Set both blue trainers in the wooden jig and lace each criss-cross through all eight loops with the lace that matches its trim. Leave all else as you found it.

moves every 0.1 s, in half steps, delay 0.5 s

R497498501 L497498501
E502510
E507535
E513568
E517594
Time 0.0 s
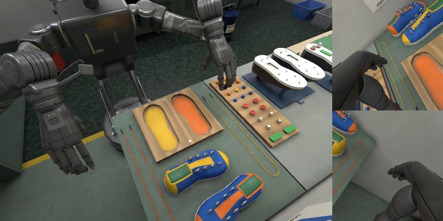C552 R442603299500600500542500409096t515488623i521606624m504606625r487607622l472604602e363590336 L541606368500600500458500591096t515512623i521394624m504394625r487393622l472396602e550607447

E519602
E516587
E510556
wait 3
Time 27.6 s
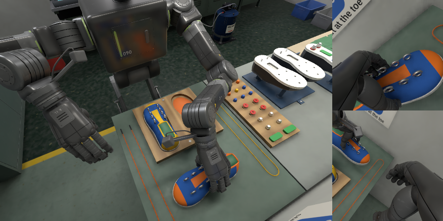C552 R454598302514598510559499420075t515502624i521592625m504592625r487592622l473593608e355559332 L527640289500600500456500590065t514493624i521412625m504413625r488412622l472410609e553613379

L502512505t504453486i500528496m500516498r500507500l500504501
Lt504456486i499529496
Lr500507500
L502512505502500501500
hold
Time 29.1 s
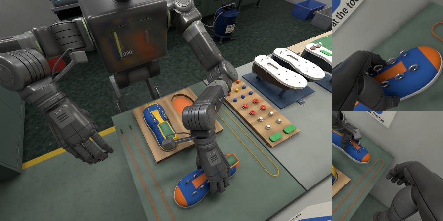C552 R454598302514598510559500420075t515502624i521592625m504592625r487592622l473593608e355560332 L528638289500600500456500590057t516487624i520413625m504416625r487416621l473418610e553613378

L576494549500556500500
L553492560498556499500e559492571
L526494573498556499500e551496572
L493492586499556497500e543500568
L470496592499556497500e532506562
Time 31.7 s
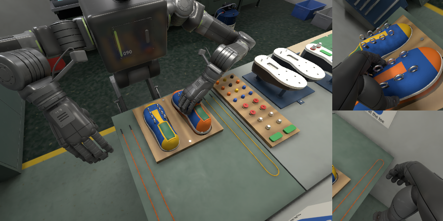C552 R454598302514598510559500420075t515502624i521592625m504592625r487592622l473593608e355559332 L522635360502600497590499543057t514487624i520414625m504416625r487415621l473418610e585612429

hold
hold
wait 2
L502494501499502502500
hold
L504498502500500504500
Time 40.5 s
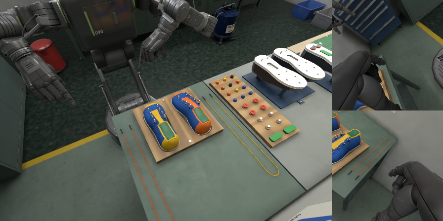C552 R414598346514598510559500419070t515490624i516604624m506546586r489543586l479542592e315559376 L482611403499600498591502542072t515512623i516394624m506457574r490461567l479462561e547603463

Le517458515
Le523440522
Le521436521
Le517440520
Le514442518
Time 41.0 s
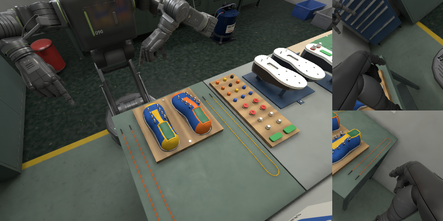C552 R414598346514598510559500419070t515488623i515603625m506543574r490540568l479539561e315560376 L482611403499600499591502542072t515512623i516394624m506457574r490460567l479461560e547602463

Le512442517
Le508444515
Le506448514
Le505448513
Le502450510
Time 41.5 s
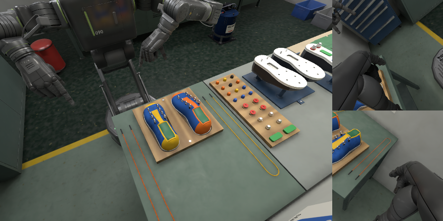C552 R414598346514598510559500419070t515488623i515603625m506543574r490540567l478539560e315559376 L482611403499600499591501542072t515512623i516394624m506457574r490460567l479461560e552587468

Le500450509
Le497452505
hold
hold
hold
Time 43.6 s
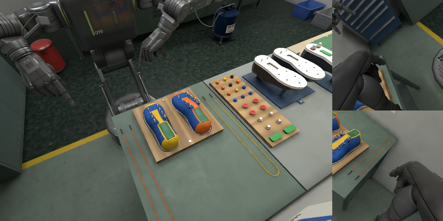C552 R414598346514598510559500419070t515488623i515604624m506543574r490540567l478539560e318576371 L482611403499600498591502542072t515512623i516394624m506457574r490460567l479461560e553568472

Re535558488
Re541560489
Re548564488
Re557568488
Re563566489
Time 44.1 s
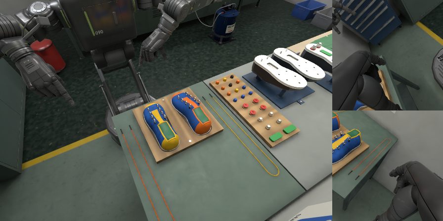C552 R414598346514598510559499419071t515488623i515604624m506543574r490540567l478539560e323588368 L482611403499600498591502542072t515512623i516394624m506457574r490460567l479461560e553568472

Re568562493
Re551542496
hold
hold
hold
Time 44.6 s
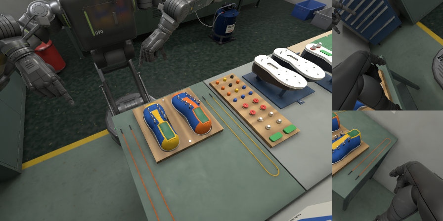C552 R414598346515598510559499419071t515488623i515604624m506543574r490540566l478539560e335605366 L482611403499600498591502542072t515512623i516394624m506457574r490460567l479461560e553568472

R502500501500498500500t500504501i500499500 L496502498498496499500t500495501i500501500
R506504501500494500500t500510502i500495501e488494503 L493506492495488497500t499488502i499506502
R512514499498488499500i500495501e477490506 L485516481486472493500t499484501i499511501
R518520495498482499500t500507501e472488506 L479522470478458491500t500487500i500515501
R521526494498478499500t500504500i500502499e479492507 L476528459474450494500t500490500i500512500
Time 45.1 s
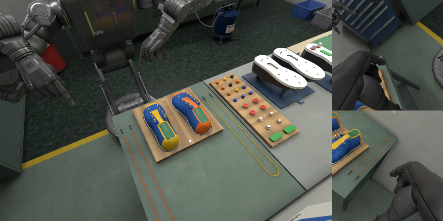C552 R414598346514598510559500419071t515488623i515604624m506543574r490540566l478539560e342610365 L482611403499600498591502542072t515512623i516394624m506457574r490460567l479461560e553568472

R523526494498476499500t500504500e490500506 L477530451470448497500t500489500i500511500
R523528494498476499500i500504498 L479532447468448498500t500486500i500512500
R525528494498476499500t500504500i500504498 L480532446466450501500t500487500i500512500e490570439
R525528494498476499500t500504500i500509498 L479530447464448505500t500490500i500512500e481594430
R525530494497474501500t500504500 L475532452463446508500t500492500i500512500
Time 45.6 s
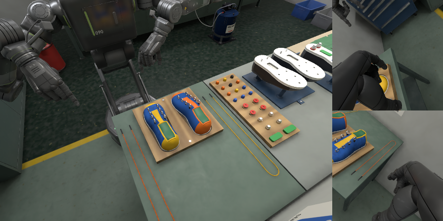C552 R417602345513599511568499427054t515499625i515594627m506543574r490540566l478539560e338608366 L479616396506599486576504564045t515494624i515411625m506457574r490460567l479461560e553567470

R525528494497474501500t500504500i500507498 L468534460459446511500t500491500i500513500
R527530495498474499500 L464536469460448514500i500506500
R527528495496474498500t500503500 L463536475458448517500t501495499i501506499m500500499r500500499l500500499
R527530495496474498500t500503500 L459536480457450519500t500499500i500504500m500500501l500500499e415618441
R525530494497476501500t500503500 L457536488458452522500i500501500m500500501l501500500e407610452
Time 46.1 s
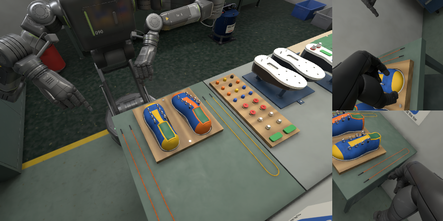C552 R424610343510599512583498444052t515504625i515599626m506543574r490540566l478539560e340611367 L474624382515592464541527587018t515476625i515429626m506457574r490460567l479461560e549583454

R527530495497474501500t500503500 L452536494456454525500t500496499i500505499m500500499r500500499l500500499e401612470
R527528495497474501500t500503500 L450538502456458527500t500497500i500501500m500499500r500500501l500500501e394628504
R527528495497474501500t500503500 L446536511455460529500t500497499i500503499r499500500l500500501e384636537
R527528495497474501500t500503500 L444536519455464533500t500495499i501505499m500500498r500499498l500500498e378630563
R527528495497474501500 L440534522456466536500t500500501i500499500m500501500r500499500l501500500e375610577
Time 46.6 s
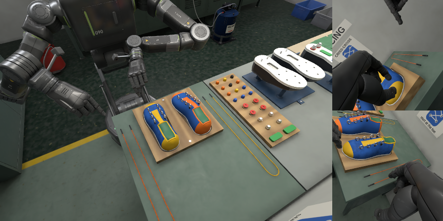C552 R430618341508599512593497464047t515509625i515599626m506543574r490540566l478539560e345615367 L464633375522578442496560580007t515470625i515439626m506457574r490460566l479461559e531612438

R527530495497476501500t500502500 L445536517455470538500t500502501m500500501r500500501l500500501e375588582
R529530496497476501500t500502500 L448534510456474539500i499496501e377568578
R529530494497474501500 L460530505464480532500t500501500e397546565
R528528494497474501500t500502500 L474518503475488523500e426526546
R528528494497474501500 L488510501485494513500e456512532
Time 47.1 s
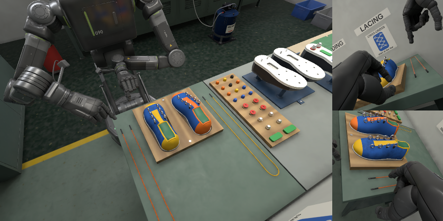C552 R437626339504599512599498487043t515513625i515599626m506543574r490540566l478539560e352617366 L450642376526559424454577544000t515464624i516444624m506457573r490459565l479461558e501643448

R529530496497474501500 L497504501493498505500e476508522
R527528495497476501500t500501500
R525526494497478501500t500501500
R518518495497482501500t500501500
R512512499t500501500
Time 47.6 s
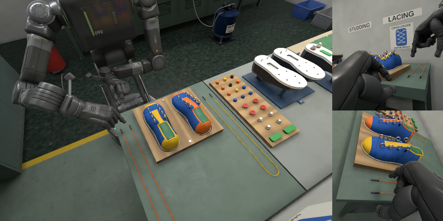C552 R443634337500599510600499509041t515515625i515600626m506543574r490540566l478539560e360618364 L441648377526544414431570515004t515467624i516440625m506456574r490460566l478461560e479654462

R504502500498496499500
Rt500499499i500499500
Rt500503499i500495501m500500497r500500497l501501498
Rt500501500i500498500m500501500r500501500l501500500
Rt500501500m500500501
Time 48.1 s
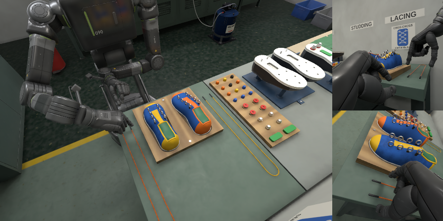C552 R448640336498600508596500526040t515517625i515600626m506543574r490540566l478539560e367618363 L441648377526543413430570514004t515467624i516440625m506456574r490460566l478461560e477655464

R501498503t500501500i500505498r500500501
Rt500501500
Rt500501500
Rt500502500i500506498
Ri500509498
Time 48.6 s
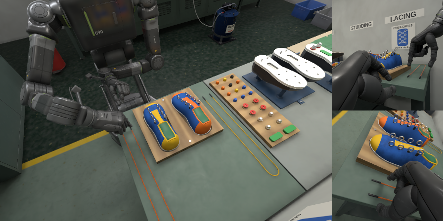C552 R448640336498600508596499527034t515518624i515592627m506543574r490540566l479539560e367618363 L441648377526543414430570514004t515467624i516440625m506456574r490460566l478461560e477655464

hold
Rt500501500
Rt500501500
Rt500501500
hold
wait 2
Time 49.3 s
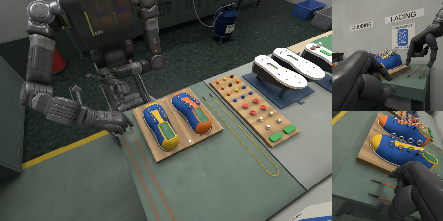C552 R448640336498600508596499527036t515521624i515601625m506543574r490540566l479539560e367618363 L441648377526543414430570514004t515467624i516440625m506456574r490460566l478461560e477655464

Rt500499500i500497501r500500499
Rt500502500i500494502m500500497r500500497l500500498
Rt500500501i500497500m500501500r499500500l499500500
Rm500500501r500500501l500500501
Rt500501500i500499499l500500501
Ri500497500
Rt500502500i500496500
Rt500502500i500496500
Ri500496500
Rt500502500i499496500
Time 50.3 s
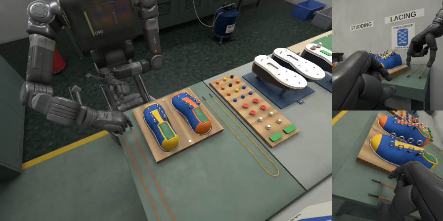C552 R448640336498600508596499527034t515521625i515597626m506544574r490540566l479539560e367618363 L441648377526543414430570514004t515467624i516440625m506456574r490460566l478461560e477655464

Rt500502500i499496500
Rt500503500i500497500
Rt500503500i500497500
Rt500503500i500497500
Rt500504500i500496500
Rt500504500
Ri500496500
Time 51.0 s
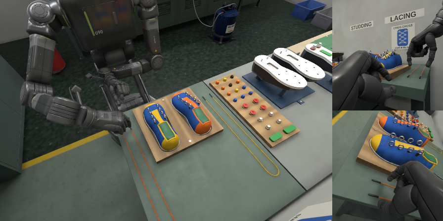C552 R448640336498600508596499527025t515526625i515588626m506543574r490540566l479539560e367618363 L441648377526543414430570514004t515467624i516440625m506456574r490460566l478461560e477655464

Rt500503500i500496500
Rt500504500i500496500
Rt500504500i500495500
Rt500504500i500495500
Rt500504500i500494500
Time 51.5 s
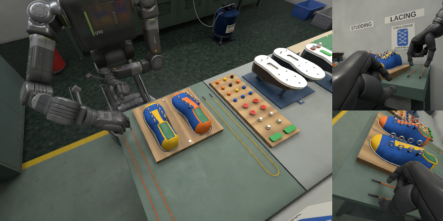C552 R448640336498600508596499527017t515531625i515583626m506543574r490540566l479539560e367618363 L441648377526543414430570514004t515467624i516440625m506456574r490460566l478461560e477655464

Rt500504500i500494500
Rt500504500i500494500
Rt500505500i500494500
Ri500493500
Ri500493500
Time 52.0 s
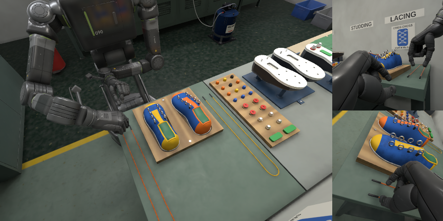C552 R448640336498600508596499527008t515536625i515576626m506543574r490540566l479539560e367618363 L441648377526543414430570514004t515467624i516440625m506456574r490460566l478461560e477655464

Ri500493500
Ri500493500
Ri501493500
Ri501493500
Ri501493499
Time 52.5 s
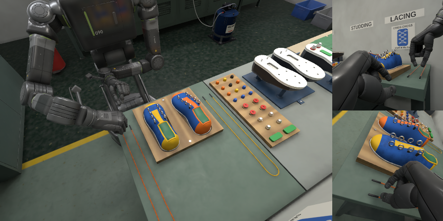C552 R448640336498600508596499527000t515543625i515566626m506543574r490540566l479539560e367618363 L441648377526543414430570514004t515467624i516440625m506456574r490460566l478461560e477655464

Rt500504498i501494498
Rt500508497i501492497m500500497r500500497l500500498
Rt500506498i501495498l501500497
Rm500500497r500500497
Rm500500497r500501498l500501498
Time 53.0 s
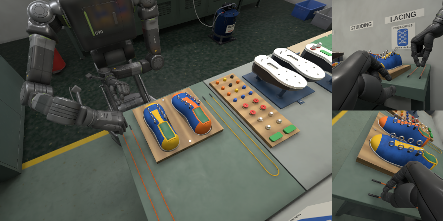C552 R448640336498600508596499527000t515543625i516556627m506543574r490540566l479539560e367618363 L441648377526543414430570514004t515467624i516440625m506456574r490460566l478461560e477655464

Rt500504498r500501498
Ri500496498m500500498l500501499
L503498504
Ri501496499
Rl500500499
hold
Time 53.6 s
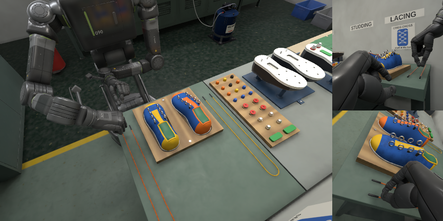C552 R448640336498600508596499527000t515543624i517554626m506543569r490541561l479540556e367618363 L441648377526543414430570514004t515467624i516440625m506456574r490460566l478461560e477655464

hold
R504500502499498502500
R504506500
R506516501501496503500t500503499i500496499
R506526501502496501500
R505530503
R504530502
R501520503
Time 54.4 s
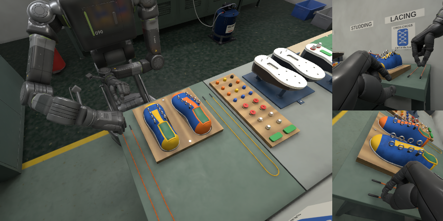C552 R449641336498600508596500527000t515543624i517554626m506543568r490541561l478540555e368618363 L441648377526543414430570514004t515467624i516440625m506456574r490460566l478461560e478655464

R499510502i501497499
R499502502
hold
R502498501
hold
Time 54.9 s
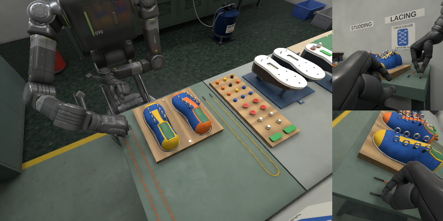C552 R450647336497600509596500529000t515543624i516554626m506543568r490541561l478540555e369620364 L441648377526543414430570514004t515467624i516440625m506456574r490460566l478461560e478655464

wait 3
R501498503
R501500503
R501502503
hold
R501502503
R501502503500502500500t501506498i501495498
R498502508499512502500t501507498i501494498m500501498r499501498l500500499
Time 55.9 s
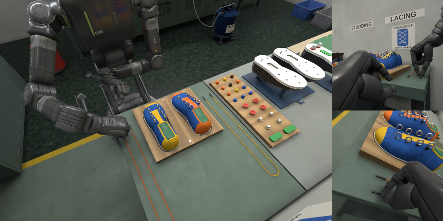C552 R449649336497600509596500529000t515543624i517554626m506543568r490541561l478540555e369620364 L441648377526543414430570514004t515467624i516440625m506456574r490460566l478461560e478655464

R496502513499524502500
R493502523500534500500t501506499i500495498r500501498
R490502529500538500500m500500499l501501499
R489502532500540500500
R490502533500540500500i501493498
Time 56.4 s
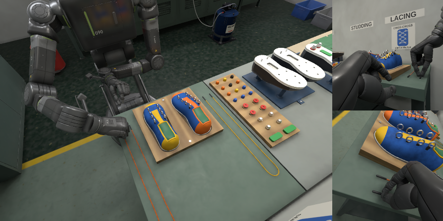C552 R449649336497600509596500528000t515544623i517553625m506544568r490541561l478540555e368621365 L441648377526543413430570514004t515467624i516440625m506456574r490460566l478461560e478655464

R490502533502540501500t502505499
R490502533502540501500
R490504533500540500500m500500499
R490504533500540500500
R490502533502540501500
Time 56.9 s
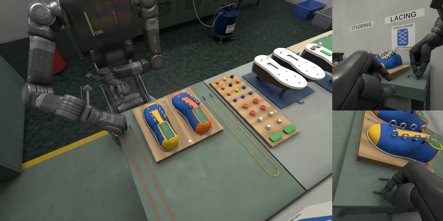C552 R447649341500600508600500498000t514546624i516554625m506544566r490542559l479541553e358626370 L441648377526543413430570514004t515467624i516440625m506456574r490460566l478461560e478655464

R490502533501540503500
R490504533499542502500
R490504533500542500500
R490502533502540501500
R490502533502540501500
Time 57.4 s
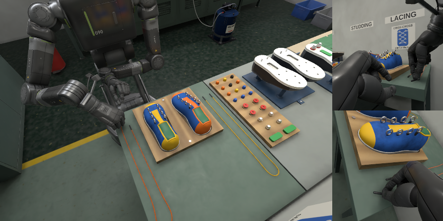C552 R445649349503600508593500464000t513546624i516554626m506544565r490542559l479541553e352630376 L441648377526543413430570514004t515467624i516440625m506456574r490460566l478461560e478655464

R491504531502540501500
R493502528500538500500
R497502521499530502500
R497502514501520503500
R498502508501510503500
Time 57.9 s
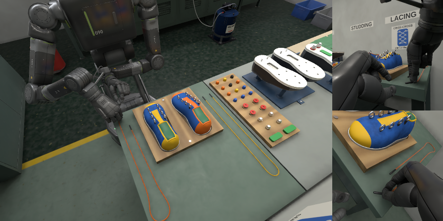C552 R442649356506600507575500434000t513545624i517553626m506544565r490542559l479541553e352636382 L441648377526543413430570514004t515467624i516440625m506456574r490460566l478461560e478655464

hold
hold
hold
hold
hold
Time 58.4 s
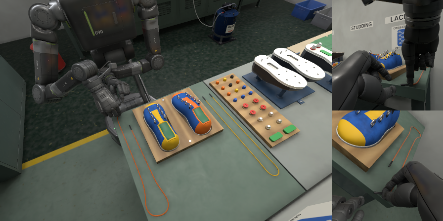C552 R441649361507600505556500417000t513544625i516554626m506544565r490542559l479541553e355640386 L441648377526543413430570514004t515467624i516440625m506456574r490460566l478461560e478655464

hold
hold
R502502505
R500502509
R497502512
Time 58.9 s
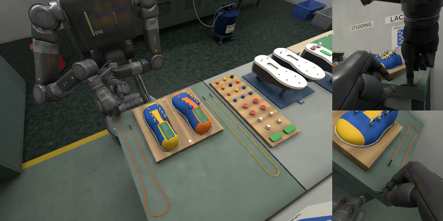C552 R440649361507600505555500417000t513544625i516554626m506544565r490542559l479541553e355640386 L441648377526543413430570514004t515467624i516440625m506456574r490460566l478461560e478655464

R497502510
R499504506
Rt503504498i501495498m500500501
Rt503503498i501496498r500500501l500499501
Ri501496499m500500502
R501502503r500499501
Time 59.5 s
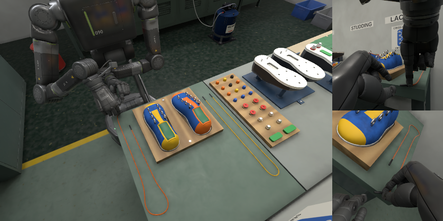C552 R440649363507600505555500417000t513544625i516554626m506544565r490542559l479541553e355640386 L441648377526543413430570514004t515467624i516440625m506456574r490460566l478461560e478655464

Rt502504499l500500501
L504500495500504500500
Rt502504499i500497499m500500501 L505504489500512500500
L511508478499522502500
L513512469501528503500
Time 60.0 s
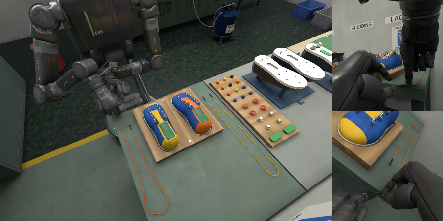C552 R440649363507600505555500417000t513543624i517554626m506544567r490542560l479540554e355640386 L441648377526543413430570514004t515467624i516440625m506456574r490460566l478461560e478655464

L513512464502522501500
L509510469500512500500
Rt502503498 L504506478
L503502488
L503500495
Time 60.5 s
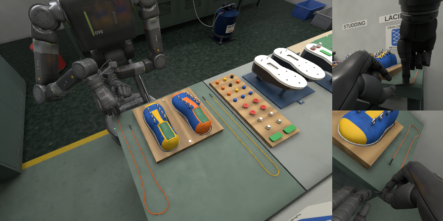C552 R440649363507600505555500417000t513543624i517554626m506544568r490541560l478540555e355640386 L442650373514543411432570523004t515467624i516440625m506456574r490460566l478461560e485654464

Ri501498499
hold
hold
hold
Lt500497500i500503500
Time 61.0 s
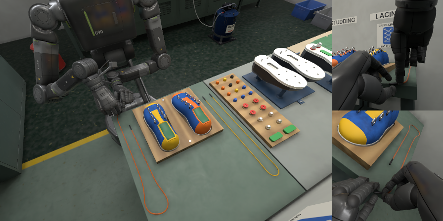C552 R440649363507600505555500417000t513542623i517553626m506544568r490541560l478540555e355640386 L443651368510543410434570526004t515467624i516440625m506456574r490460566l478461560e487653461

Lt500494500i501505500
Li501505500
Li501505500
Lt500501500i500505500
Lt500496499i500503499
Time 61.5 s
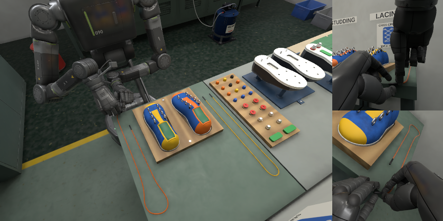C552 R440649363507600505555500417000t513542623i518553625m506544568r490541560l478540555e354640386 L443651368510543410434570526003t515466625i516440626m506456574r490460566l478461560e487653461

Lt501491497i501506497m500500497r500500498l501500498
Li501505497r500500497l501500497
Lm500500497r500500497
Lm500500497r500500497l500500497
Lt501493498m500500497r500500497
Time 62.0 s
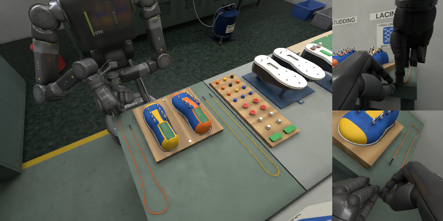C552 R440649363507600505555500417000t513542623i518554625m506544568r490541560l478540555e355640386 L443651368510543410433570526000t515463625i516446626m506456574r490460566l478461560e487653461

hold
Lm500500497r500499497l500499498
hold
hold
hold
